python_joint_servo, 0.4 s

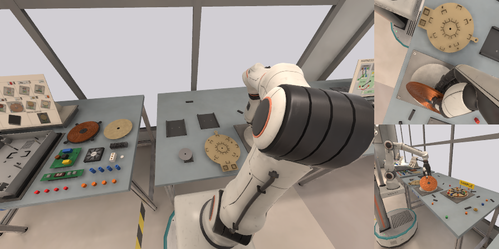R joints 26 4 107 -48 78 -113, 411 -354 148, -23 -85 -48, 12 47 -88, 2, tips 23 71 172, 30 95 177, 6 95 177, -17 93 172, -39 95 154. Torso joints 424. Base. Head -8 47. Camera 20 144 631, 68 -9 -73, -14 -99 0
arm.servo_j([0.461, 0.069, 1.871, -0.840, 1.365, -1.979])
arm.gripper.move(0.002)
arm.move_thumb(0.023, 0.071, 0.172)
arm.move_index(0.030, 0.095, 0.177)
arm.move_middle(0.006, 0.095, 0.177)
arm.move_ring(-0.017, 0.093, 0.172)
arm.move_little(-0.039, 0.095, 0.154)
torso.move(0.424)
base.move(0.000, 0.000, 0.000)
head.move(-0.140, 0.819)

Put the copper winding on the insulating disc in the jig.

arm.servo_j([0.416, 0.075, 1.934, -0.833, 1.307, -1.886])
arm.gripper.move(0.000)
arm.move_thumb(0.024, 0.092, 0.161)
arm.move_index(0.029, 0.082, 0.173)
arm.move_middle(0.006, 0.090, 0.175)
arm.move_ring(-0.017, 0.091, 0.171)
head.move(-0.138, 0.820)
